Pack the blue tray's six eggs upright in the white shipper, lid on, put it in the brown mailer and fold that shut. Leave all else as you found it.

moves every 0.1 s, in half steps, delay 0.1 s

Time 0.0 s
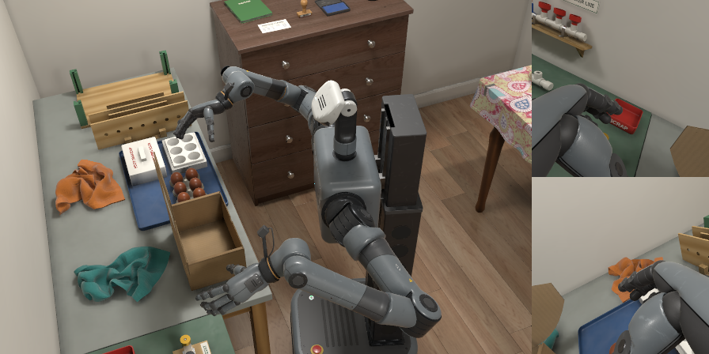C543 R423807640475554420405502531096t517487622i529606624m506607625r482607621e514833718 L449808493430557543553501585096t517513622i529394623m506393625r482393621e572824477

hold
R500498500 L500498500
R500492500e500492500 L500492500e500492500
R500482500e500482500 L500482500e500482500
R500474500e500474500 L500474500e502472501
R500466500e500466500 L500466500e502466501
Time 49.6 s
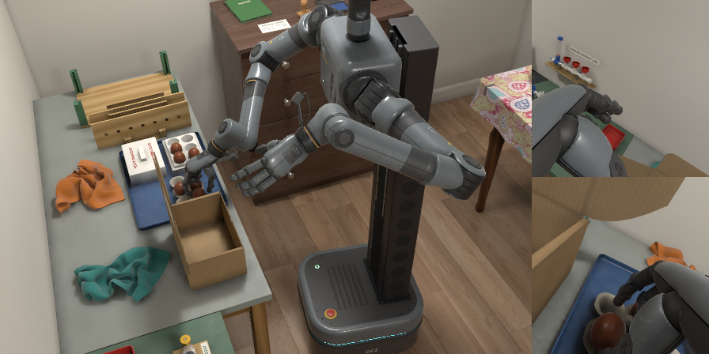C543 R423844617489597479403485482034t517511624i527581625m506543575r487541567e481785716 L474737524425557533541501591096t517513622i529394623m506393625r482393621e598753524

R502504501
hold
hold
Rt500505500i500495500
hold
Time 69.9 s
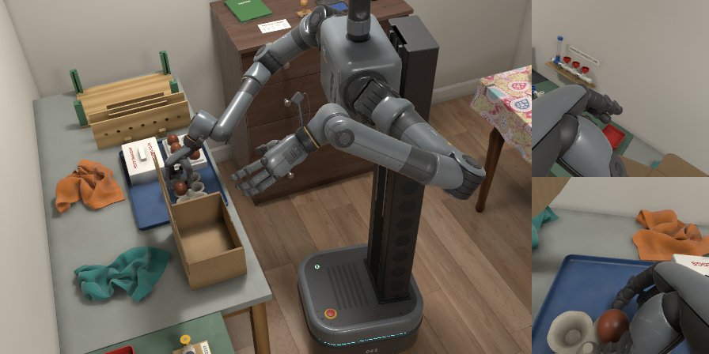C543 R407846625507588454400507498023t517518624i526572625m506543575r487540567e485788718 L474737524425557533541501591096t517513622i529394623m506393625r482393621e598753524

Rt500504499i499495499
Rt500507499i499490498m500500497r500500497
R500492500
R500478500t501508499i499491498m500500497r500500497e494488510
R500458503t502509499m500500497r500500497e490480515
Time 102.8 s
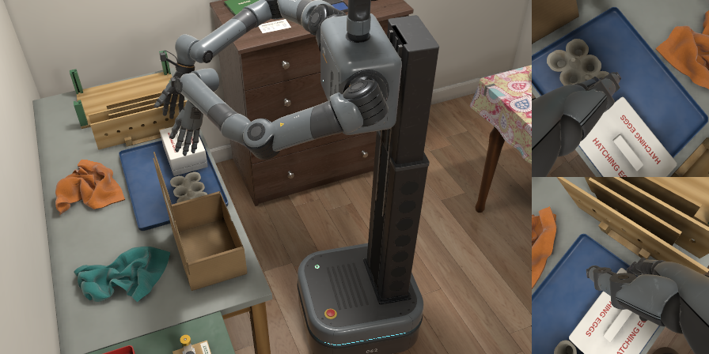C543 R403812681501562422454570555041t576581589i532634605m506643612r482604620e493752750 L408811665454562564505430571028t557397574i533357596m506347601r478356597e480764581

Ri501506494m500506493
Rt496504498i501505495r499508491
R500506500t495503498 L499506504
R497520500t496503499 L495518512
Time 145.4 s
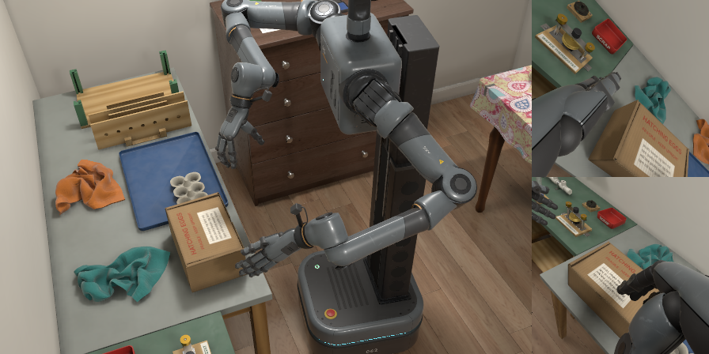C543 R467789596529595489424516437096t516487622i529602625m506607624r482607621e461738709 L475799525444530577558448562028t558397574i533358596m506347602r478356597e600774535

done
